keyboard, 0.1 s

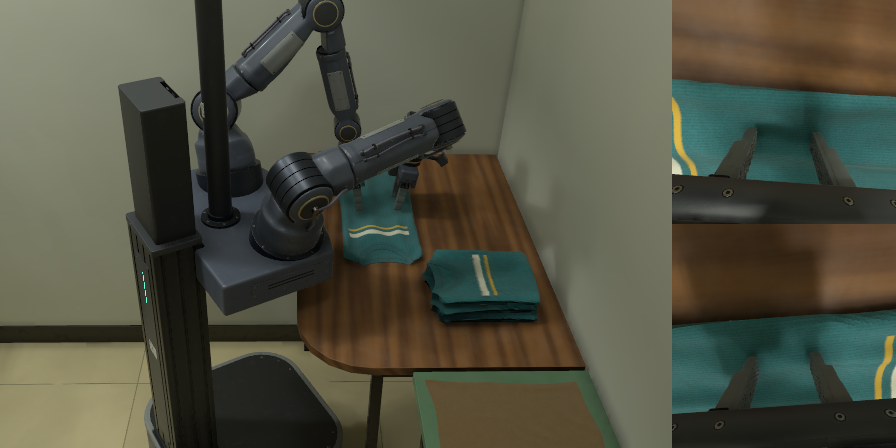R 201 1129 1761, -17 99 -1, 5 0 -100, 52. L 97 1130 1756, 17 98 1, -4 0 100, 55. Base. Camera 1163, 2 57 82, 100 -3 0

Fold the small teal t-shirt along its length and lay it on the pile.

R> f2 w1 L> f2
